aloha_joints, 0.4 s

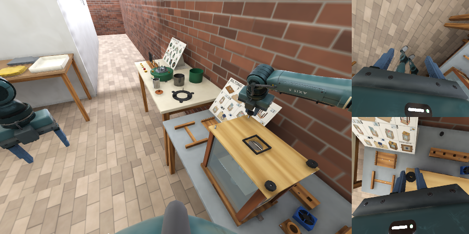R joints 95 44 -102 81 -111 79 -94, 600 -332 337, 31 -31 -90, -71 -71 0, 24. L joints 75 82 -70 114 90 -96 73, 376 390 361, 0 0 -100, 64 -76 0, 82. Torso joints 495. Base. Head 0 40. Camera 114 0 712, 77 0 -64, 0 -100 0
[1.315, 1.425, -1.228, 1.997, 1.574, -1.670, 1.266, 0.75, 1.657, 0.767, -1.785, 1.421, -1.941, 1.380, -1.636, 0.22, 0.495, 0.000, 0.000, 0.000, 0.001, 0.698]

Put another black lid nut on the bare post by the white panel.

[1.315, 1.424, -1.228, 1.996, 1.574, -1.671, 1.266, 0.75, 1.646, 0.765, -1.788, 1.418, -1.947, 1.370, -1.632, 0.13, 0.495, 0.000, 0.000, 0.000, 0.003, 0.698]
